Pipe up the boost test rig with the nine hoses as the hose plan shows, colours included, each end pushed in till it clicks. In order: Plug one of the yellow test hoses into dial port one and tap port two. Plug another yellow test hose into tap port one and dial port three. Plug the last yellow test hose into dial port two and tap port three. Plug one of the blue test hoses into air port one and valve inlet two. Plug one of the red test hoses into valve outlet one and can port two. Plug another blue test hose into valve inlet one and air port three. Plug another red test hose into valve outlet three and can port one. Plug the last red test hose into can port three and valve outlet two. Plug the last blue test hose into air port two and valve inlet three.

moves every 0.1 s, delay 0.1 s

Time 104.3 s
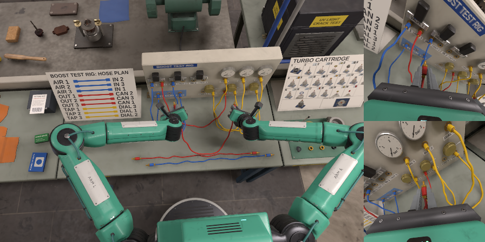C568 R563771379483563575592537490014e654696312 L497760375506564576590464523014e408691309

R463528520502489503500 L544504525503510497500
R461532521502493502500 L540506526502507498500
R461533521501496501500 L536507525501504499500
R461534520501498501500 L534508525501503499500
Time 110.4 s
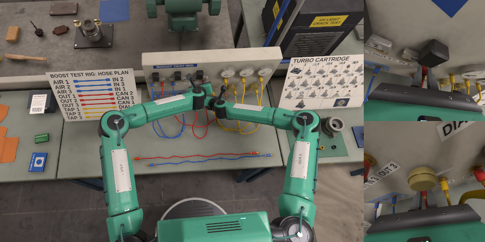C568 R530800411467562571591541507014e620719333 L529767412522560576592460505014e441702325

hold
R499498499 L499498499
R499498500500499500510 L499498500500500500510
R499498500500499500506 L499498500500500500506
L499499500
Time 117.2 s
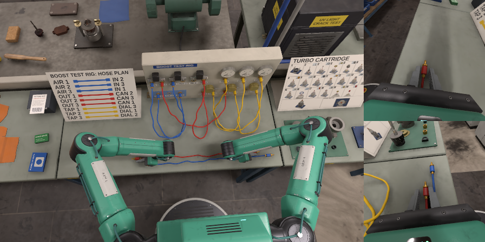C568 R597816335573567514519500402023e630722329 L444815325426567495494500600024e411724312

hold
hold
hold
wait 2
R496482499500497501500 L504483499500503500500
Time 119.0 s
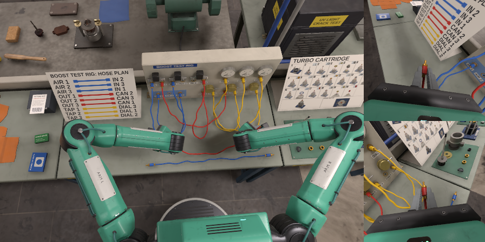C568 R595776354554566552569500428014e643689319 L460775346437567539553500585014e415693313

R504483524501483499500e529509479 L521478526500519500500
R503486523501483500500e523505480 L523481524500519499500
R502489522501482500500e524507479 L524484523501519499500
R501493520501482500500e524512479 L527486522501519499500
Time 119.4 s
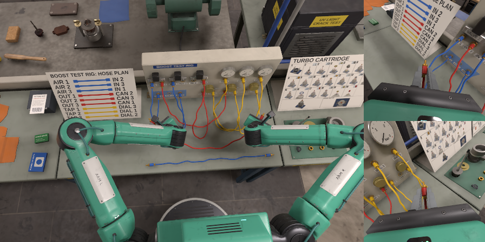C568 R596769365539566564585500448014e655692309 L469766358450567555574500567014e416685312

R501497518500482500500e520512481 L530489520501519500500
R501501517500482500500e518513482 L533492519500520500500
R501504517501482500500e518516482 L535493519500520500500
R500509517501483500500e514515486 L535495519500519499500
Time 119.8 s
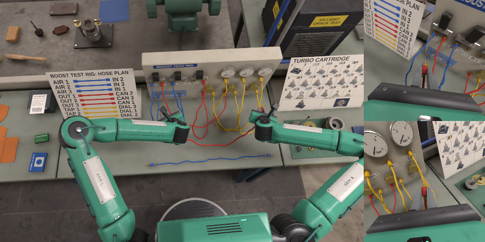C568 R597768374521566572596499472014e665696301 L482761367468566567590500544014e419682313

R498513519500483500500e509516491 L535497521501519499500
R495523525500484500500e503519500 L531501527501517499500
R492533530500487500500 L526505533500514500500
R491540532500491500500 L518508534500509500500
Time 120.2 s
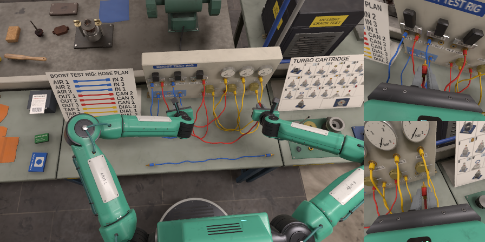C568 R596774383503566575600499497014e669704297 L497760377487566574598499518014e424682315

R489543531500495500500 L510510533500505499500
R489540528500497500500 L505510529500503499500
R489534525 L503508525
R492523520 L501506521501501500500
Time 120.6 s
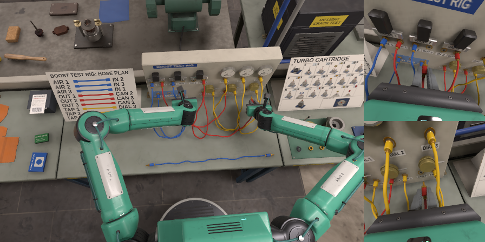C568 R593792397496566575600499506014e661711307 L503764392494567574600499508014e428687318

R495513516500500501500e485505515 L500504518
R497506515 L498503516e507506504
R498503514 L498502514e507504504
R497500509 L498500509e504501502
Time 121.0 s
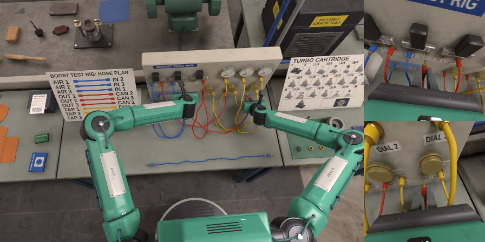C568 R591800405495566575600500507014e655714313 L504767400495566575600499507014e432690320

Le502503501
R499498499
hold
hold
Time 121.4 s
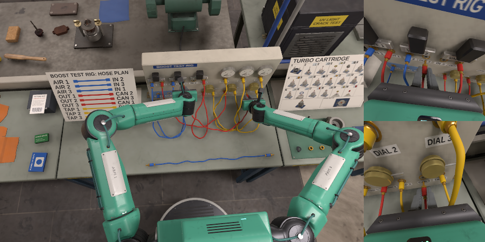C568 R590800408495566575600500507014e653714314 L503767403495566575600499507014e433690321

hold
L498500498
L498499497
R498498498
hold
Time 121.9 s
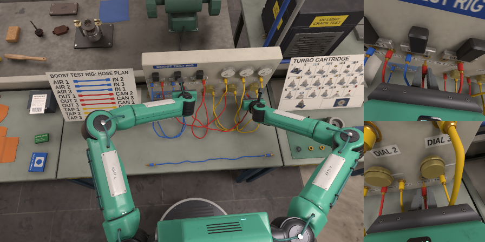C568 R590800408495566575600500507014e653714314 L503767403495566575600499507014e432690321

hold
hold
R500499503500499500500 L499499504499501499500
R500498507500498500500 L499499508499502499500
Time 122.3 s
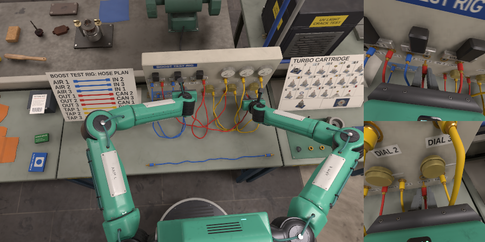C568 R590800408495566575600500507014e653714314 L503767403495566575600499507014e432690321

R499498508 L499499509
R499498508 L499499508
R499498507 L499499506
R498498506 L499499506
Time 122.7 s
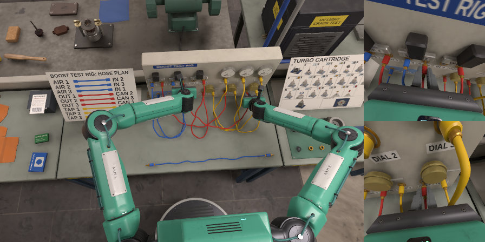C568 R590800412494566575600500508014e652714316 L503767407497567574600499506014e433691321

R498499506 L498499507
R498498508 L498499508
hold
hold
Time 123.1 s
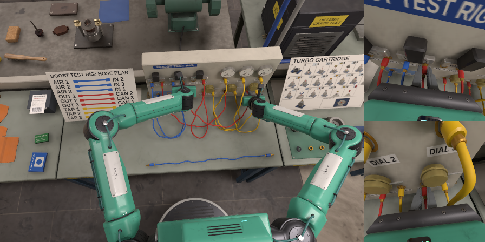C568 R590800414494566575600500508014e650714317 L503767408497567574600499506014e434692321

L499499504
hold
R498498503
R498498507 L498499508
R498497511 L498499511
R498497513500499500500 L498499514501500500500
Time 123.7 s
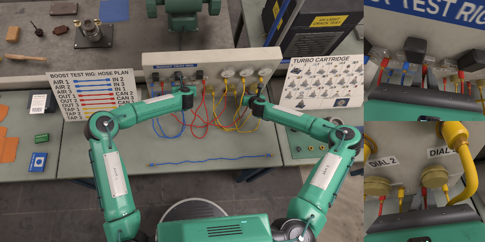C568 R590800414494567574600500508014e650714317 L503767409497568573600499506014e434692322

R498497515 L498499515501500500500
L498499512503500500500
R498498510504500500500 L498499511504500500500
R498498505 L498499506
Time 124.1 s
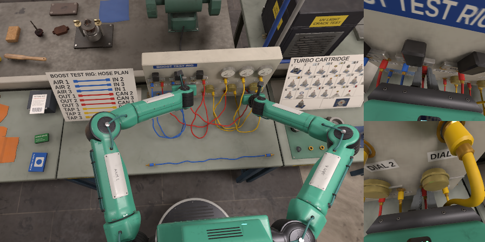C568 R590800415494568573600500508014e648713319 L503767410496568573600499506014e435693322

R498498501502499500500 L499499502
R498498498 L499499499
R498498497 L499499498501500500500
R498497497
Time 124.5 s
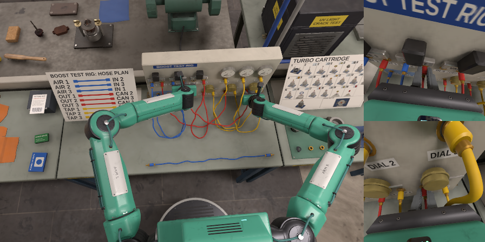C568 R590800415494566575600500508014e649714318 L503767410496567574600499506014e434692322

L498499498
hold
hold
R498497499500500500500 L499498500
R498497500500500500510 L499498501500500500510
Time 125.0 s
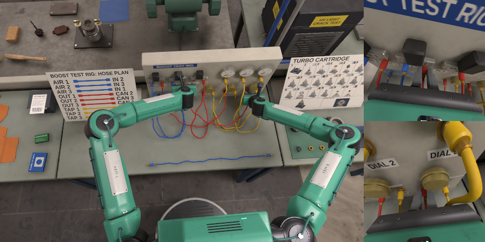C568 R590800415494566575600500508014e650714317 L503767410496567574600499506014e434692322

R498497501500500500506 L499499501500500500506
L499499500
hold
hold
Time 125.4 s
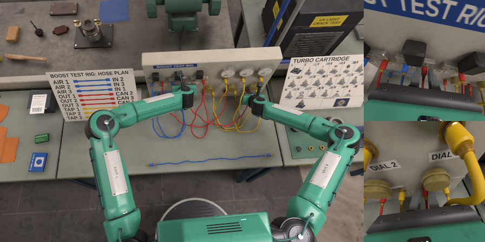C568 R590799416494566575600500508020e649714318 L503767410496567574600499506020e434692322

hold
hold
R500490488 L499490489
R501481478500499500504 L499482478500500500504
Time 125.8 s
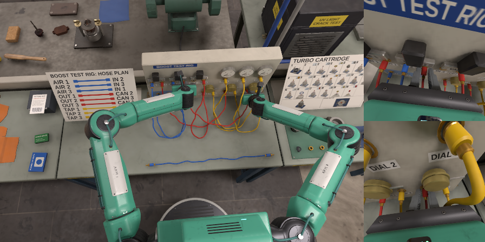C568 R590799415494566575600500508020e649714317 L503767410496567574600499506020e434692322

R503473471 L498480469
R503470467 L496484466
R504467464 L494488464
R505465462499501500500e520481477 L492492462e487489491
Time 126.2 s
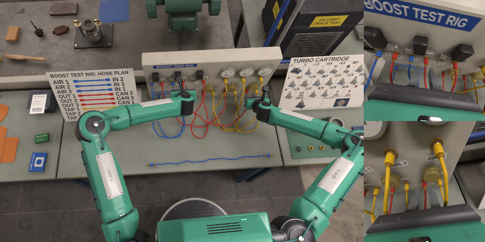C568 R591788403493566575600500509024e658709310 L502759397496567574600499506024e429686318

R507464461499502499500 L491494460500499500500e487489491
R507465459499503499500 L489494458500497500500e488491491
R509469457500507500500 L486497455500492500500e490493493
R511473456500512500500 L482499453499488500500
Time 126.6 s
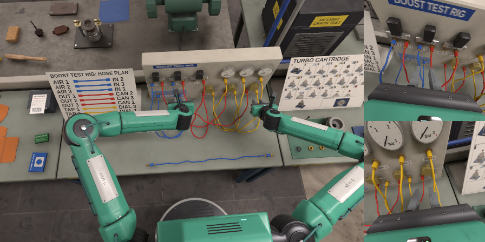C568 R595773387497566575600500505024e667702298 L498757380494567574600499509024e422681314

R512482461500515500500 L480501456499484500500
R512490467500517500500 L478504461500481501500
R511495471500518500500 L478506466500481501500
R511497472500519500500 L479507468499481500500
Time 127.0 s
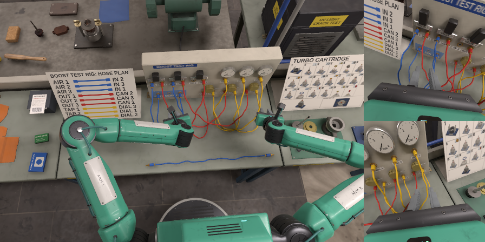C568 R601766370515566573598500480024e672702291 L489758361474567570594499535024e421679313

R511498472500519500500 L479506467500480500500
R510500472499519500500e493498510 L480507467500480500500
R510502472499519499500e491498513 L481509468500480501500
R508504474500519499500e490499515 L483511470499481501500e508509507
